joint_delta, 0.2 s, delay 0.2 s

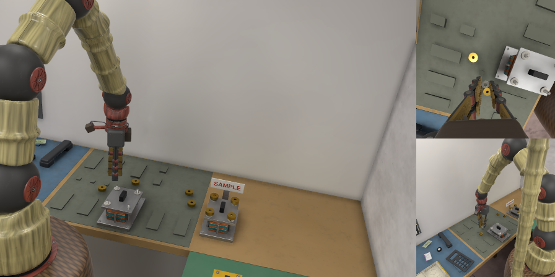R joints -15 13 34 101 0 32 64, 513 134 68, 0 0 -100, -75 -66 0, 18. Torso joints 206. Base. Camera -430 -691 883, 78 41 -47, 52 -85 12

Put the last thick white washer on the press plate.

R580399507600502498503497 B500500500
